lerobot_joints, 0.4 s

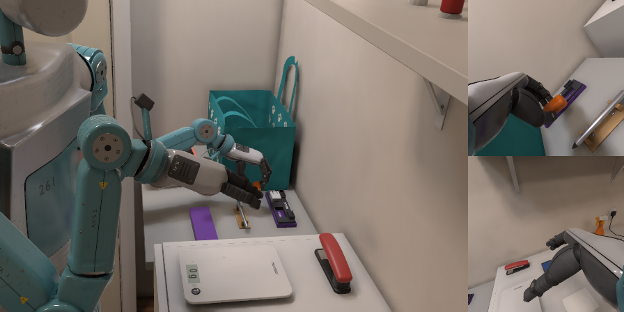R joints 46 2 -20 139 19 -111 73, 470 -46 1097, 24 72 -65, 96 -29 4, 96, tips 15 -12 123, 21 106 124, 4 106 125. L joints 5 15 41 102 37 -57 -28, 448 537 786, 29 11 -95, -93 -20 -31, 19, tips 14 -28 124, 24 -61 125, 6 -62 124. Torso joints 268. Base. Camera 618 -782 1530, -16 88 -44, 98 21 7
{"right_j1.pos": 46.3, "right_j2.pos": 1.9, "right_j3.pos": -19.7, "right_j4.pos": 138.9, "right_j5.pos": 18.6, "right_j6.pos": -110.6, "right_j7.pos": 73.0, "right_grip.pos": 100, "right_thumb_x.pos": 15.0, "right_thumb_y.pos": -12.0, "right_thumb_z.pos": 123.1, "right_index_x.pos": 21.2, "right_index_y.pos": 105.6, "right_index_z.pos": 124.2, "right_middle_x.pos": 4.1, "right_middle_y.pos": 106.3, "right_middle_z.pos": 125.3, "left_j1.pos": 4.8, "left_j2.pos": 15.3, "left_j3.pos": 41.4, "left_j4.pos": 101.7, "left_j5.pos": 36.6, "left_j6.pos": -57.1, "left_j7.pos": -28.4, "left_grip.pos": 19, "left_thumb_x.pos": 14.3, "left_thumb_y.pos": -27.9, "left_thumb_z.pos": 124.1, "left_index_x.pos": 23.6, "left_index_y.pos": -61.1, "left_index_z.pos": 125.3, "left_middle_x.pos": 6.4, "left_middle_y.pos": -62.1, "left_middle_z.pos": 124.5, "t1.pos": 268.4, "forward.pos": 0.0, "left.pos": 0.0, "turn_left.pos": 0.0}

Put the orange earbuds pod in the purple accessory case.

{"right_j1.pos": 46.3, "right_j2.pos": 1.9, "right_j3.pos": -19.6, "right_j4.pos": 139.0, "right_j5.pos": 18.7, "right_j6.pos": -110.6, "right_j7.pos": 73.1, "right_grip.pos": 100, "right_thumb_x.pos": 15.0, "right_thumb_y.pos": -12.0, "right_thumb_z.pos": 123.1, "right_index_x.pos": 21.2, "right_index_y.pos": 105.6, "right_index_z.pos": 124.3, "right_middle_x.pos": 4.0, "right_middle_y.pos": 106.3, "right_middle_z.pos": 125.3, "left_j1.pos": 16.9, "left_j2.pos": 12.5, "left_j3.pos": 39.0, "left_j4.pos": 88.5, "left_j5.pos": 30.0, "left_j6.pos": -50.6, "left_j7.pos": -21.0, "left_grip.pos": 4, "left_thumb_x.pos": 16.8, "left_thumb_y.pos": -48.0, "left_thumb_z.pos": 117.9, "left_index_x.pos": 21.9, "left_index_y.pos": -50.5, "left_index_z.pos": 121.6, "left_middle_x.pos": 5.5, "left_middle_y.pos": -54.6, "left_middle_z.pos": 121.2, "t1.pos": 268.4, "forward.pos": -0.2, "left.pos": 0.1, "turn_left.pos": 0.0}
